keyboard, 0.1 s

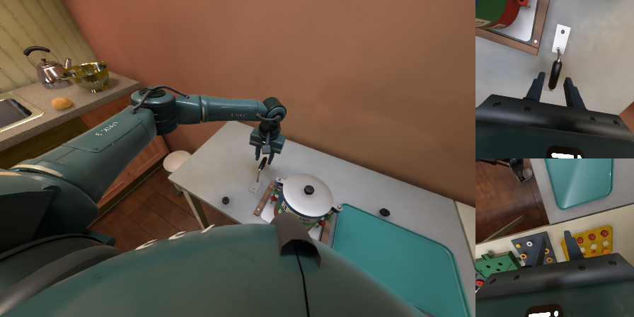R 548 326 -92, 0 100 1, 55 -1 84, 37. L 100 460 401, 0 100 0, -90 0 43, 38. Base. Head 16 49. Camera 562, 0 75 66, 100 0 0

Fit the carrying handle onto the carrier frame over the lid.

L> f4
